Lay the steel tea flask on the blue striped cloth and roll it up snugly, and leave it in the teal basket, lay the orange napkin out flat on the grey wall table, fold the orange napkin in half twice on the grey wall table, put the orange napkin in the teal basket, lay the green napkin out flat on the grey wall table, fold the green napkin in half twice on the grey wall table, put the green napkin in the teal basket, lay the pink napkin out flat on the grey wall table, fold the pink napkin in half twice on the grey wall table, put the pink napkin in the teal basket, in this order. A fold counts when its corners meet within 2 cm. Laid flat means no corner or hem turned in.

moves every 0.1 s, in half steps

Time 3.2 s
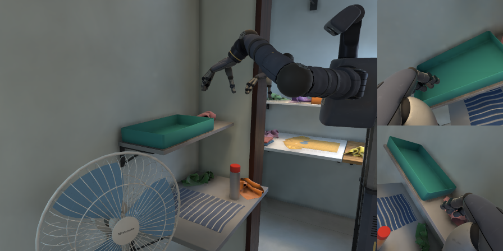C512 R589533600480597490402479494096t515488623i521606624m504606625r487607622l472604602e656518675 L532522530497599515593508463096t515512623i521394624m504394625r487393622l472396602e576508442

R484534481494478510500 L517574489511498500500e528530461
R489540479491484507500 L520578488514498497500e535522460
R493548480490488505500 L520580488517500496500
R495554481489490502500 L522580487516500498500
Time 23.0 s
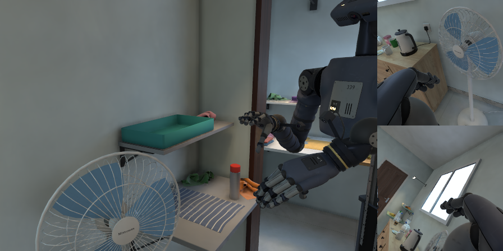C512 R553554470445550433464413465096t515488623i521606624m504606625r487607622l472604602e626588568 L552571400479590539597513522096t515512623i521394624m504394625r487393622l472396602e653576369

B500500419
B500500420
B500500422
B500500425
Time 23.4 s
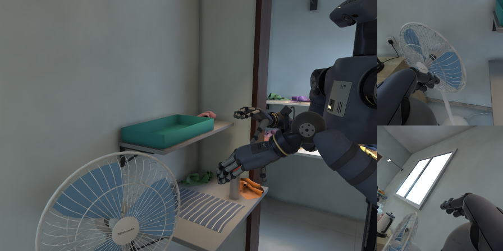C512 R554554495431550448456413475096t515488623i521606624m504606625r487607622l472604602e648588573 L535571428490590543599513498096t515512623i521394624m504394625r487393622l472396602e626576373

B500500429
B500500432
L501500498 B500500435
B500500439
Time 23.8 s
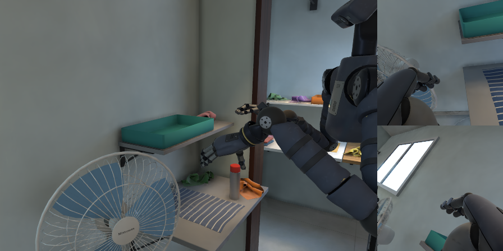C512 R559554516421550464452413485096t515488623i521606624m504606625r487607622l472604602e668588572 L527571455499590544597513477096t515512623i521394624m504394625r487393622l472396602e604576382

B500500444
B501500449
B501500454
R499500497 B500500459
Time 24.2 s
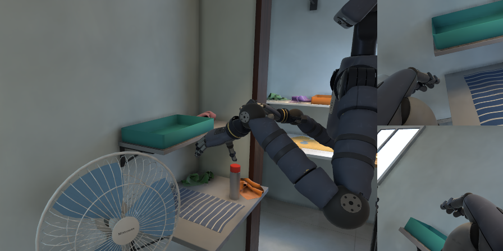C512 R565554531417550476450414492096t515488623i521606624m504606625r487607622l472604602e682588570 L524571475505590544592513463096t515512623i521394624m504394625r487393622l472396602e589576392

L501500498 B500500464
B500500470
B500500476
R498500499500498500500 B500500482
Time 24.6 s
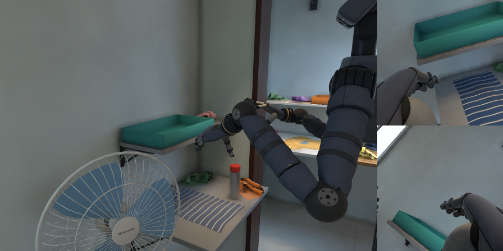C512 R570554538415550483450413496096t515488623i521606624m504606625r487607622l472604602e691588566 L525571486509590543588513455096t515512623i521394624m504394625r487393622l472396602e581576399

L499500497 B500500488
B500500494
hold
hold
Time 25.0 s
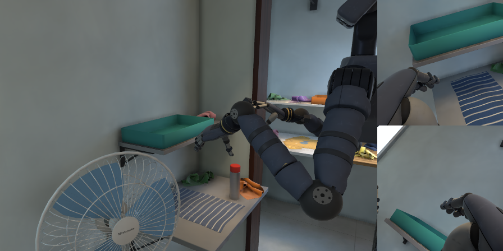C512 R571554540415550484450413497096t515488623i521606624m504606625r487607622l472604602e692588567 L525571488510590543588513453096t515512623i521394624m504394625r487393622l472396602e579576401

hold
hold
hold
R500508500e500508500 L500508500e500508500
R500520500e500520500 L500520500e500520500
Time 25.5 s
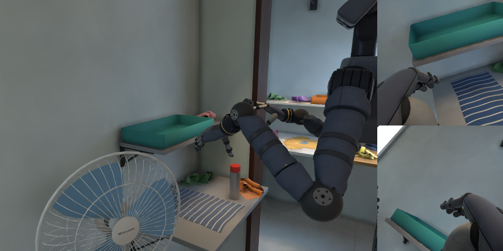C512 R571555540415550484450413497096t515488623i521606624m504606625r487607622l472604602e692588567 L525572488510590543588513454096t515512623i521394624m504394625r487393622l472396602e579577401

R500532500e500534500 L500532500e500532500
R500542500e503540499 L500542500e503540499
R500552500e507540498 L500552500e507544498
R500546500e504540500 L500546500e504542500
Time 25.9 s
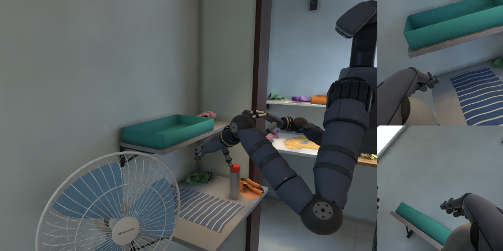C512 R571565540415550484450414497096t515488623i521606624m504606625r487607622l472604602e693596566 L525583488510590543588512454096t515512623i521394624m504394625r487393622l472396602e580585400

R500540500e500540500 L500540500e500540500
R500538500e500540500 L500538500e500540500
R500540500e500540500 L500540500e500540500
R502540501e500540500 L499538502e497540501
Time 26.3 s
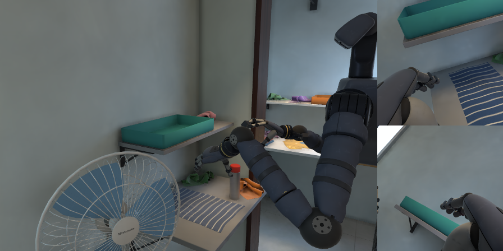C512 R571574540415550484450413497096t515488623i521606624m504606625r487607622l472604602e693605566 L525591488510590543588513454096t515512623i521394624m504394625r487393622l472396602e580594401

R502538501e500540500 L499538502e497540501
R500540500e500540500 L500540500e500540500
R500540500e500540500 L502540501e500540500
R500540500e500540500 L500540500e500540500
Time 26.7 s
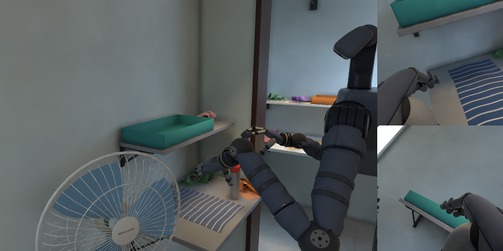C512 R571583540415550484450413497096t515488623i521606624m504606625r487607622l472604602e693614566 L525600488510590543588513454096t515512623i521394624m504394625r487393622l472396602e580603401

R500538500e500540500 L500538500e500540500
R500538500e497540501 L501538498e500540500
R500532500e495542502 L501532498e496538500
R500520500e492534503 L500520500e491530501
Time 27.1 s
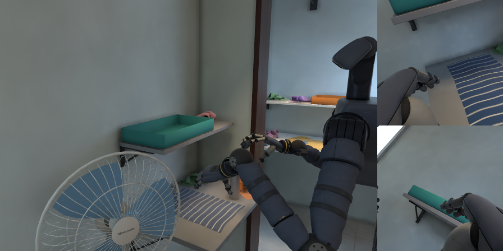C512 R571591540415550484450414497096t515488623i521606624m504606625r487607622l472604602e693623566 L525608488510590543588513454096t515512623i521394624m504394625r487393622l472396602e580612401

hold
hold
hold
hold
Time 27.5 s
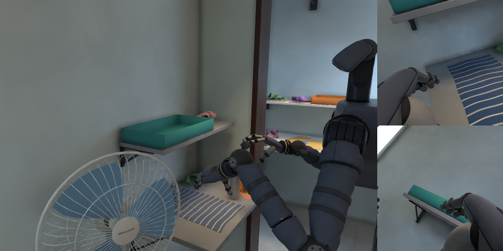C512 R571591540415550484450413497096t515488623i521606624m504606625r487607622l472604602e692625567 L525608488510590543588513454096t515512623i521394624m504394625r487393622l472396602e579613401

hold
R498502506501500496500 L501508509506500496500
R499500514503500493500 L504514519513500494500
R497498525502500488500 L507520533519498490500
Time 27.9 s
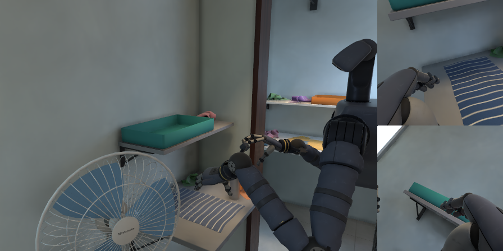C512 R571591542417553485447416496096t515488623i521606624m504606625r487607622l472604602e691624569 L525610491513586549588513455096t515512623i521394624m504394625r487393622l472396602e581615402

R497498531504502484500 L511526543525498486500
R497498535505502482500 L513530548527498485500
R498498533504500484500 L513530550527498487500
R500498534504500484500 L516530553527500487500
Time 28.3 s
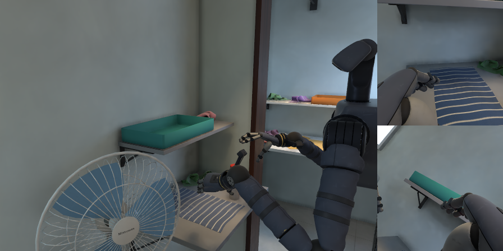C512 R570591549424564487436423494096t515488623i521606624m504606625r487607622l472604602e688620580 L528616503521573565590512458096t515512623i521394624m504394625r487393622l472396602e588622409

R501498537505500482500 L518530554527500485500
R501498537505500482500 L519532555527498485500
R501498535506502485500 L521532556527498485500
R503498536506502485500 L524532559527498487500
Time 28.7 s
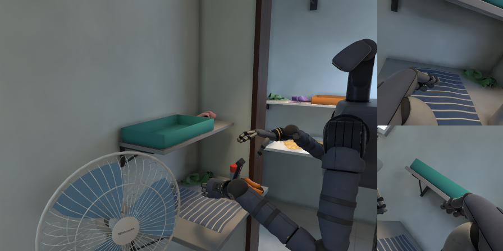C512 R571591558433573490427432491096t515488623i521606624m504606625r487607622l472604602e685613591 L533622516528555579591510461096t515512623i521394624m504394625r487393622l472396602e597628418

R505498536505500482500 L524534559527498487500
R506498539503500482500 L527536562527498485500
R506500541503502482500 L528536565527498485500e527512534
R506502541503502482500 L530538567525500484500e510506519
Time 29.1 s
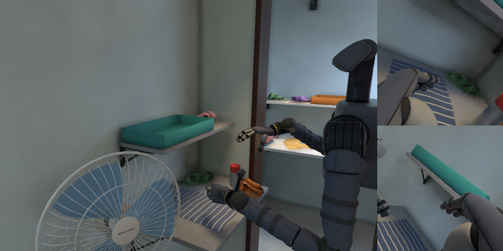C512 R572591566444582493418443490096t515488623i521606624m504606625r487607622l472604602e685603600 L539629531532534588593507463096t515512623i521394624m504394625r487393622l472396602e605631426

R507502542503502482500 L531540568524500483500e494500510
R509502542502502484500 L534538567523498485500e484500509
R510504540502502484500 L534538567523498485500e483502517
R511506537503502482500 L535534569523500485500e494504538
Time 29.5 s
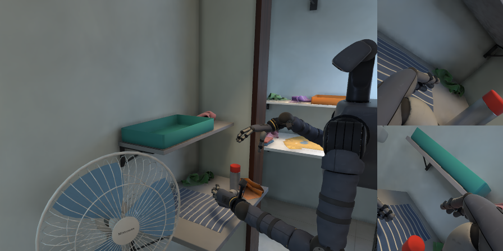C512 R575592576455589495411455491096t515488623i521606624m504606625r487607622l472604602e686595606 L547637546535513593593503464096t515512623i521394624m504394625r487393622l472396602e602632429

R510506534503504482500 L534528573522500487500t500499500r500502500l500501501e516508564
R512506530500504483500 L533520575517500489500t500495502i500503501m500502500e530508576
R512508524500504483500 L534510578509500493500t500498501m500503500r500503500l500502501
R512508520502506484500 L533504580503500497500t500493502m500501500r500502500e513498567
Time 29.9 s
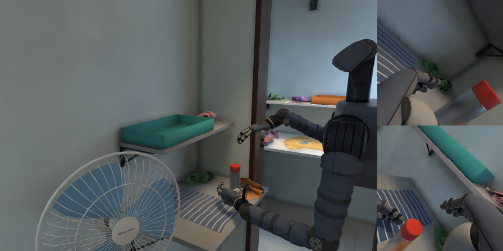C512 R578594582467594497406467493096t515488623i521606624m504606625r487607622l472604602e686590609 L555640564536500593593500464096t515509624i521397625m504396625r488396622l472398603e607633445

R509508516502506484500 L530504576t500499500i500502500m500503500r500503500e492496553
R505508510501504486500 L522502560t500496501i500503501m500501500l500501501e486494537
R502506507502504490500 L514502542t500501499i500501500m500503500l500499500e487496527
L508500523l500501501e492498514
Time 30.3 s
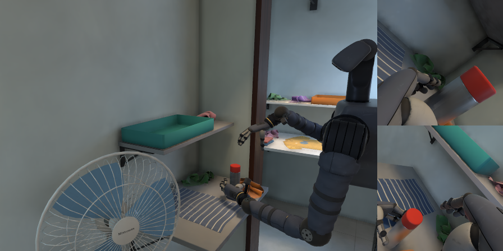C512 R579596585476597499403476496096t515488623i521606624m504606625r487607622l472604602e683588611 L559641576536500593593500464092t515506625i521400626m504398625r488398622l472398603e605632455

Le497500503
hold
Lt500501500
L498500499
hold
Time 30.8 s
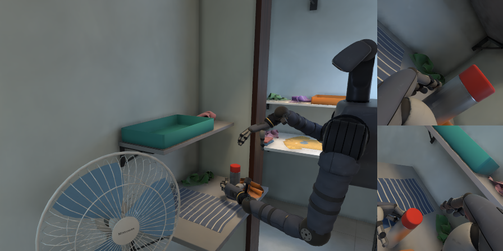C512 R579596584476597500403476496096t515488623i521606624m504606625r487607622l472604602e683588611 L559641576536501593593500464092t515508624i521403627m504399625r488398622l472399604e605632455

L498500499
R499500502 L497500501
hold
hold
hold
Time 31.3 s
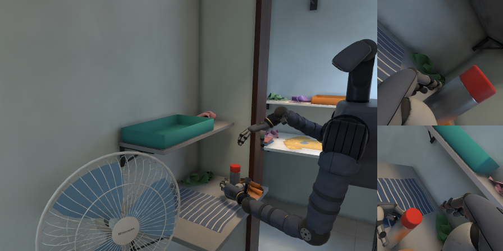C512 R579596585476597499403476496096t515488623i521606624m504606625r487607622l472604602e683588611 L559641576536501593593500464092t515508624i521403627m504399625r488398622l472399604e605632455

Lt500490500i500501498m500508500r500508500l500505502
Lt500486500i500505498m500512500r500512500l500508504
Lt500488500i500506499m500512500r500512500
Li500509499m500511500r500511500l501508503
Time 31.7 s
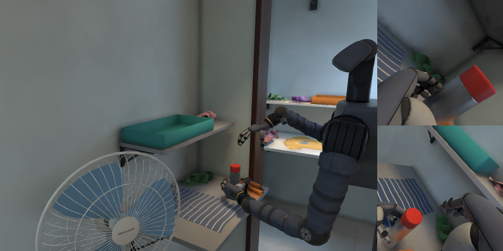C512 R579596585476597499403476496096t515488623i521606624m504606625r487607622l472604602e683588611 L559641576536500593593500464069t515494624i521408625m504411625r488411622l472407608e605632455

Lt500494500i500505500m500505500r500505500l501509502
Li500504500m500504500r500504500l500505501
Lt500498500m500501500l500503500
Lt500493500i500505500m500503500
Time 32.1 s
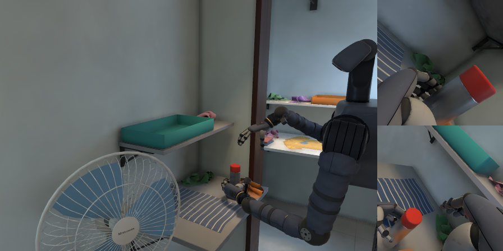C512 R579596585476597500403476496096t515488623i521606624m504606625r487607622l472604602e683588611 L559641576536500593593500464060t515490624i521414625m504416625r488416622l473414609e605632455

Lt500499500i500501500m500501500
Lt500493500i500504500m500502500
Lt500498500i500503500m500503500r500503500l500503500
Lt500498500i500505500m500505500r500505500l500504500
